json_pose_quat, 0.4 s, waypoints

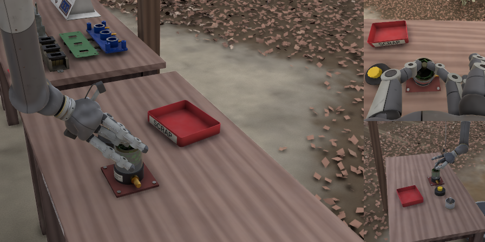R 621 -53 144, 80 -9 -60, -11 -99 0, 9, tips 0 -18 175, 30 111 168, 0 15 177, -30 113 166. Base. Camera 236 -1062 821, 42 76 -50, 88 -47 3
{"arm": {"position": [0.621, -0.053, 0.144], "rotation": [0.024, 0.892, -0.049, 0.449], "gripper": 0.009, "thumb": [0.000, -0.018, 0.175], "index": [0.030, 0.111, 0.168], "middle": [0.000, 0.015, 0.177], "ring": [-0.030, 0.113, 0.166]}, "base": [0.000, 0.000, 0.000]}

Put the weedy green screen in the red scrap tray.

{"arm": {"position": [0.624, -0.050, 0.210], "rotation": [0.024, 0.890, -0.047, 0.453], "gripper": 0.000, "thumb": [0.000, -0.005, 0.170], "index": [0.030, 0.099, 0.175], "middle": [0.000, -0.005, 0.168], "ring": [-0.030, 0.100, 0.174]}}
